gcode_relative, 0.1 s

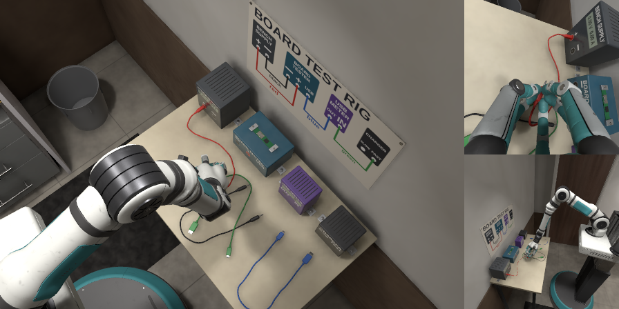R 573 187 99, 24 61 -76, 80 -57 -20, 12, tips 0 -14 145, 12 -4 144, 7 10 144, -7 15 146, -13 -8 146. Base. Camera 385 -274 1369, 20 33 -92, 85 -53 -1

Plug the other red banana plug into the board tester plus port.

G91 G1 X9.0 Y-1.2 Z2.5 A0.2 B0.0 C-6.2 S0.0
M100 (index) 1.3 -0.4 0.9
M100 (middle) 0.4 0.9 0.9
M100 (ring) -0.9 0.9 0.9
M100 (little) -1.4 -0.4 0.9
